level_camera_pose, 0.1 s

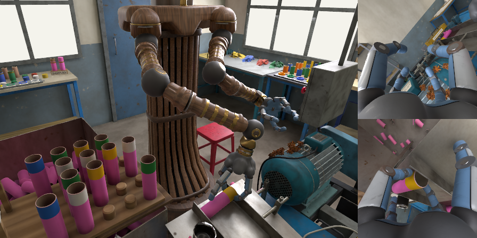R 221 719 741, -24 95 -18, 59 -1 -81, 46, tips 0 -31 178, 117 0 177, 0 35 178, -116 0 177. L 516 513 1012, 20 0 -98, -98 0 -20, 79, tips 0 50 179, 49 0 179, 0 -49 179, -49 0 179. Base. Camera 1598, 0 45 89, 100 -1 0
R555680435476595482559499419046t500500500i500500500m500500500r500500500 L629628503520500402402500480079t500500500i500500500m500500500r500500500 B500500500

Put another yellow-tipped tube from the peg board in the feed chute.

R556683435483598486559499419031t500508496m499489495
